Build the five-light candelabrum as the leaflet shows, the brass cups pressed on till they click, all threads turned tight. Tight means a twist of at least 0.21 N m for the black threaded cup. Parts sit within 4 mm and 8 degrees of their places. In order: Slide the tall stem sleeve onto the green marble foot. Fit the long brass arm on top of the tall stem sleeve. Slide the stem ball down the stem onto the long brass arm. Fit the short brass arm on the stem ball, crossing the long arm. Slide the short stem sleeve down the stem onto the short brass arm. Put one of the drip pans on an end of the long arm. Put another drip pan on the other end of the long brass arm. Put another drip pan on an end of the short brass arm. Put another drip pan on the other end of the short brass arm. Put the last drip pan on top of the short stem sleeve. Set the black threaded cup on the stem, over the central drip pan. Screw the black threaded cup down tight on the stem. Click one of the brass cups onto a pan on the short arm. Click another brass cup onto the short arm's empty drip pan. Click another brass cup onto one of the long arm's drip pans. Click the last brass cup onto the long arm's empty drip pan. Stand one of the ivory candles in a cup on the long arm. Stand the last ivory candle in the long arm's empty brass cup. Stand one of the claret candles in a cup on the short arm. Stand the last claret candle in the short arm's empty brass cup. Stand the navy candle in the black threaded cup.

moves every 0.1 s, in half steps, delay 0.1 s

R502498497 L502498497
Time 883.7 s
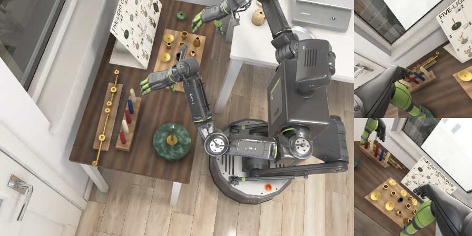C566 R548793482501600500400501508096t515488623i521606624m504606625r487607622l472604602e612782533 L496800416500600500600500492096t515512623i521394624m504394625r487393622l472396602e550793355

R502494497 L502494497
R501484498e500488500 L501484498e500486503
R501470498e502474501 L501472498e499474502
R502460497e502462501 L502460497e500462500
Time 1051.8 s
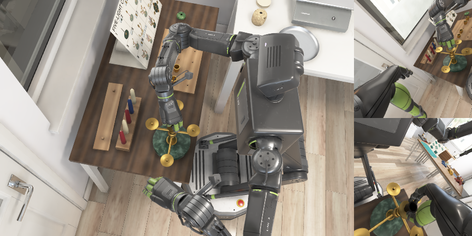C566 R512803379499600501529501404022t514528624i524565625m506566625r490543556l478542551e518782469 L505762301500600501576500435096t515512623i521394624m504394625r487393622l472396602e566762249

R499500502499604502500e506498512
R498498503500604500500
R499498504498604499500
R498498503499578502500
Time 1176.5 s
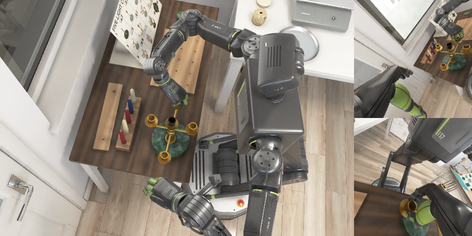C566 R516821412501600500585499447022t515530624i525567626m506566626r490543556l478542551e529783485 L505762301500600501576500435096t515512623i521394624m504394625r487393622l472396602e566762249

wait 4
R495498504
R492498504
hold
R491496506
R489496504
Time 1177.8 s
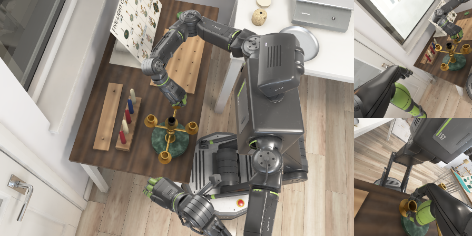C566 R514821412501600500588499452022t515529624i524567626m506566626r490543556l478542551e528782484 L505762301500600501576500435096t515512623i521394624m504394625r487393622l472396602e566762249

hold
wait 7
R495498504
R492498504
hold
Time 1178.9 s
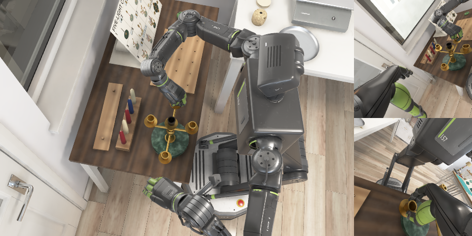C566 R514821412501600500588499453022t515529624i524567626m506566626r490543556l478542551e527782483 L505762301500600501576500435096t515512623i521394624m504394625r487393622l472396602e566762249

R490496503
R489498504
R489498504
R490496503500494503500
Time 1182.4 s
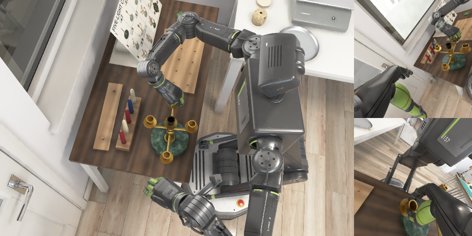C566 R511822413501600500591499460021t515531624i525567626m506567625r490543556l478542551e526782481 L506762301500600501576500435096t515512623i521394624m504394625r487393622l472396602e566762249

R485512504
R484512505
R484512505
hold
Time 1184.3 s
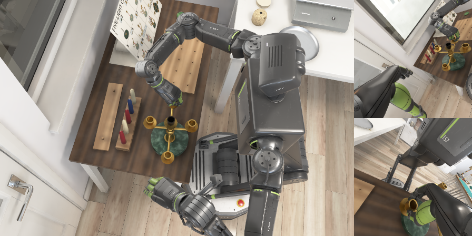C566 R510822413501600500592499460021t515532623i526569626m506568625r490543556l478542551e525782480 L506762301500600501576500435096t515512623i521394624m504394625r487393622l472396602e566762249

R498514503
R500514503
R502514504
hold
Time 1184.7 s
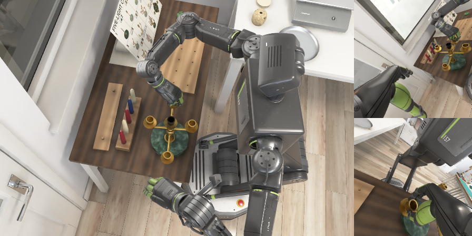C566 R511822413500600500591499459021t515532623i526568626m506567625r490543556l478542551e526782481 L505762301500600501576500435096t515512623i521394624m504394625r487393622l472396602e566762249

R499514504
hold
R498514503i497486496m500488496
hold
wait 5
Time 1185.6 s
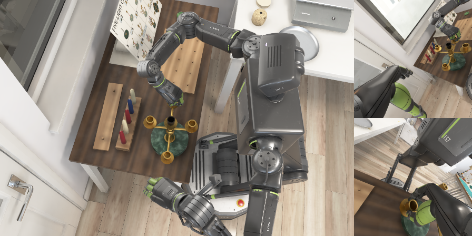C566 R511822413500600500591500459021t515531623i525567626m506567625r490543556l478542551e526782481 L505762301500600501576500435096t515512623i521394624m504394625r487393622l472396602e566762249

R492514504
R489514504
R488514503
R485514504
R482514504
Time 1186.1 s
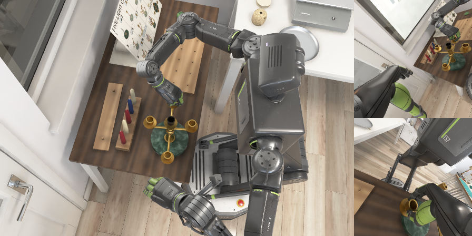C566 R510822413501600500591499460021t515532623i526568626m506567625r490543556l478542551e525782481 L506762301500600501576500435096t515512623i521394624m504394625r487393622l472396602e566762249

R482514504
R482514504
R482514504
hold
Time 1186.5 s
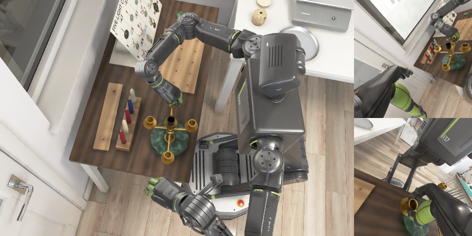C566 R509822413501600500592499460021t516534623i526571626m506569625r490543556l478542551e525782480 L506762301500600501576500435096t515512623i521394624m504394625r487393622l472396602e566762249

R483514503
hold
hold
hold
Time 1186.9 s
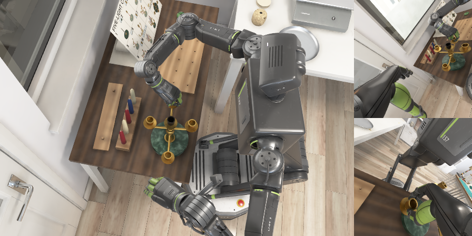C566 R509822413501600500592499460021t516535623i526571626m506570625r490543556l478542551e525782480 L506762301500600501576500435096t515512623i521394624m504394625r487393622l472396602e566762249

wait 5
R485512504
R485508504
hold
R488506503
hold
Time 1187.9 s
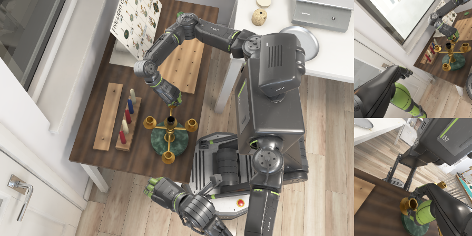C566 R509822413501600500592499460021t516534623i526571626m506570626r490543556l478542551e525782480 L506762301500600501576500435096t515512623i521394624m504394625r487393622l472396602e566762249

hold
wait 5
R493506502
R496506502
R499508502
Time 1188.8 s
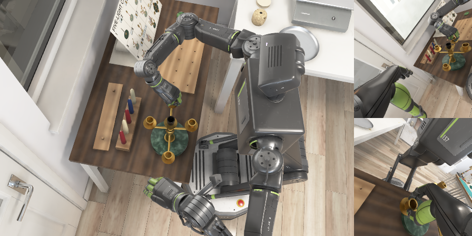C566 R509822413501600500592499460021t516534623i526571626m506569626r490543556l478542551e525782480 L506762301500600501576500435096t515512623i521394624m504394625r487393622l472396602e566762249

R500508503
R503510502
R503510502
hold
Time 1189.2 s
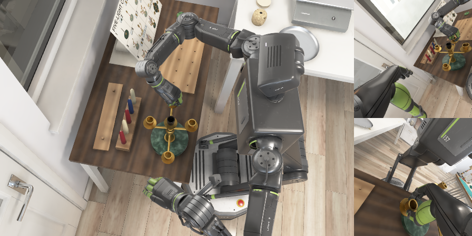C566 R510822413500600500591500459021t516532623i526569626m506567625r490543556l478542551e525782481 L505762301500600501576500435096t515512623i521394624m504394625r487393622l472396602e566762249

hold
Ri497486496m500489496
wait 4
R499506504t501516495i497489498m500491498
R500502503t500506498i499496499m500497499
R500498503t500499500i500501500m500501500
R500494503t500497500i500503500m500503500
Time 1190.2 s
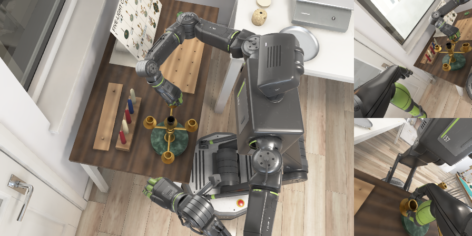C566 R510822413500600500591500459023t516531623i526570626m506568625r490543556l478542551e526782481 L505762301500600501576500435096t515512623i521394624m504394625r487393622l472396602e566762249

R503488502t500495500i500504500m500504500
R503480502t500487500i499510499m500511499r500498503l500500502e498486503
R503466500t500488501i499508499r500498506l501498505e493478500
R504454498500502500500t499491501i499504500m500505500r500499505l500499503
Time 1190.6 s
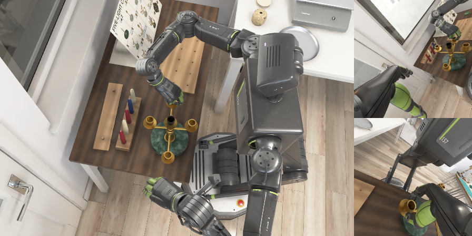C566 R510818413500600500591500459044t516520624i525579625m506579625r490541559l478541553e525779481 L505762301500600501576500435096t515512623i521394624m504394625r487393622l472396602e566762249

R502454494500514500500i499500500r500500503l501498505
R502462491500530500500i499499500r500500502
R502466487498536499500t500499500r500500502l501499504
R502468487498536499500r500500502l500500502
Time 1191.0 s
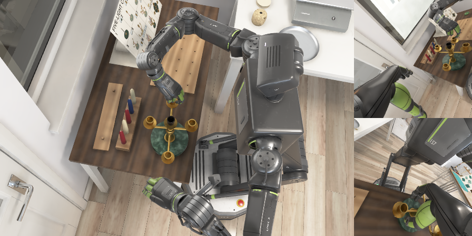C566 R510809411500600500582500443048t515516624i524579626m506579625r490541563l479539558e525776483 L505762301500600501576500435096t515512623i521394624m504394625r487393622l472396602e566762249

R502470487500536500500r500500502
R502470484499538502500r500500502l500500501
R500470483499536502500r500500502
R500472483500536500500
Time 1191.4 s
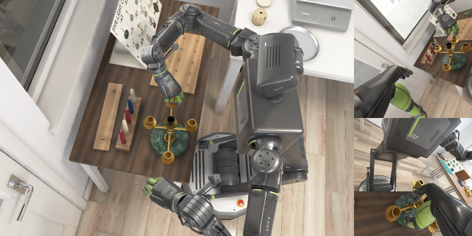C566 R510802407500600500563500423048t515515624i524579625m506579625r490541565l479539560e527774486 L505762301500600501576500435096t515512623i521394624m504394625r487393622l472396602e566762249

R501474481500536500500e506482512
R501474478497536500500
R502476477497536500500
R502478477500536500500
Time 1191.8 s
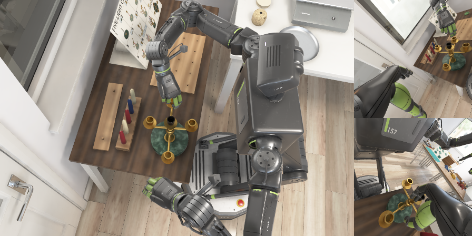C566 R509798403500600500543500410048t515515624i524579625m506579625r490541566l479539560e528771487 L505762301500600501576500435096t515512623i521394624m504394625r487393622l472396602e567762249

R502478474500536500500
R501480471499536502500
R501482471499538502500
R501482471498538499500
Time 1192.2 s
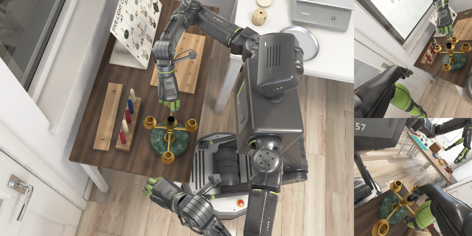C566 R509793396499600500513500401048t515515624i524579625m506579625r490541566l479539560e527767487 L505762301500600501576500435096t515512623i521394624m504394625r487393622l472396602e567762249

R501486471498536499500
R502490474500536500500e492478491
R502496474499536502500e491478488
R501504471499536502500
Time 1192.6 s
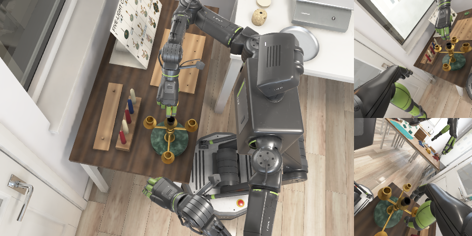C566 R509791390500600500488500401048t515515624i524579625m506579625r490541566l479539560e525764485 L505762301500600501576500435096t515512623i521394624m504394625r487393622l472396602e567762249

R501510471500536500500
R502514474500536500500
R501522481500526500500
R501526488497516500500
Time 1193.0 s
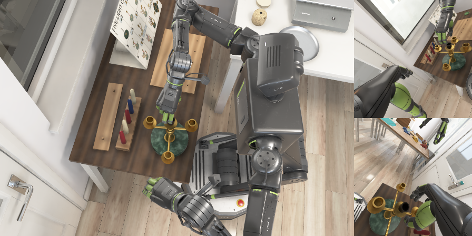C566 R509795383500600501462501408048t515515624i524579625m506579625r490541566l479539560e521762480 L505762301500600501576500435096t515512623i521394624m504394625r487393622l472396602e566762249

R502518497497508500500
hold
hold
hold
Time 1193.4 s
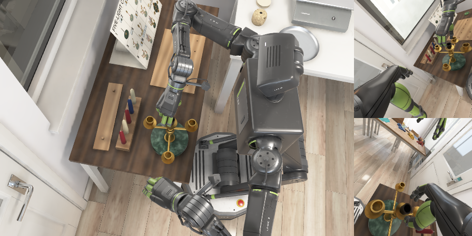C566 R509797382500600499458499409048t515515624i524579625m506579625r490541566l479539560e521763480 L505762301500600501576500434096t515512623i521394624m504394625r487393622l472396602e566762249

hold
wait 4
R484486505500512500500t500505500i500495500m500495500
R464476508500524500500
R443486510500532500500t500505500i500495500m500495500
